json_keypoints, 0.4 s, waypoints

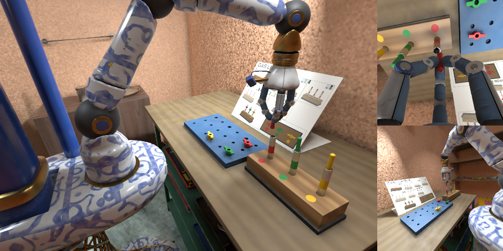R 525 -155 201, -2 2 -100, 64 77 1, 5, tips 0 -11 146, 10 5 146, -8 4 145. Base. Camera 102 -544 456, 33 83 -45, 92 -40 -6
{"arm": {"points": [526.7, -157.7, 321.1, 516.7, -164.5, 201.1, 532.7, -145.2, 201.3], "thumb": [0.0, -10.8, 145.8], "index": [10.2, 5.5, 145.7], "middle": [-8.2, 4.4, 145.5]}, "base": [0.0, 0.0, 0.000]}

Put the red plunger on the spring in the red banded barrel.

{"arm": {"points": [526.6, -164.4, 313.9, 518.5, -169.8, 193.9, 531.2, -154.4, 194.0], "thumb": [0.0, -3.8, 142.9], "index": [1.1, -0.4, 140.7], "middle": [-0.4, -0.3, 141.4]}, "base": [-0.2, 0.1, 0.000]}
